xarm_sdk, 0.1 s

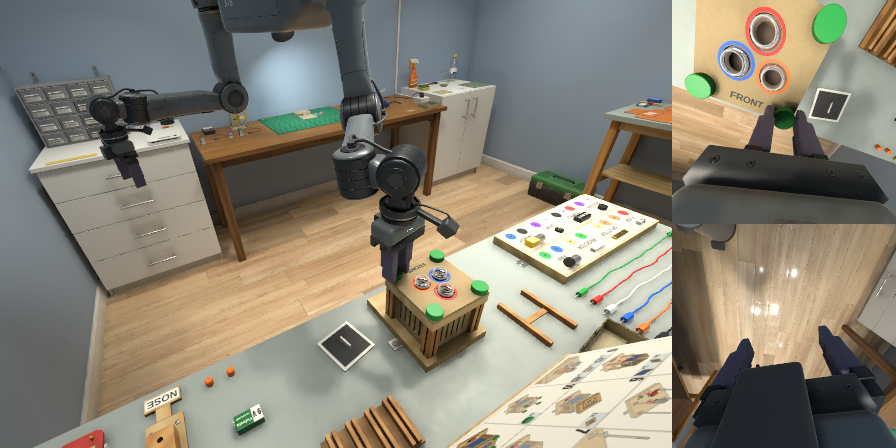R 393 -314 174, 0 0 -100, 0 -100 0, 94. L 241 536 144, 0 0 -100, 99 -15 0, 29. Base. Camera 664 773 565, -62 -57 -54, -65 76 -5
right.set_servo_cartesian([393.0, -313.8, 173.7, 180.0, 0.0, 0.0])
right.set_gripper_position(850)
left.set_servo_cartesian([240.9, 535.6, 143.5, -179.8, -0.1, 81.7])
left.set_gripper_position(260)
base.move(0.0, 0.0, 0.0)

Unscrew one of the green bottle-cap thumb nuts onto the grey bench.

right.set_servo_cartesian([392.6, -313.8, 173.6, 180.0, 0.0, 0.0])
left.set_servo_cartesian([240.9, 535.7, 147.1, -179.8, -0.1, 81.6])
left.set_gripper_position(168)
base.move(0.0, 0.1, 0.0)
